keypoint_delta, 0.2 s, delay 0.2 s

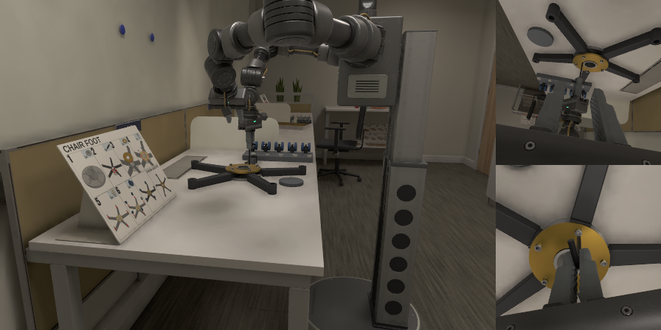R 10 276 1488, 0 100 0, -60 0 -80, 5. L -41 123 1140, 17 71 69, -97 0 24, 30. Base. Camera 429, 0 24 97, 100 0 0

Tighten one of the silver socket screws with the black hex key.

R500519500497499495503499504 L500500500
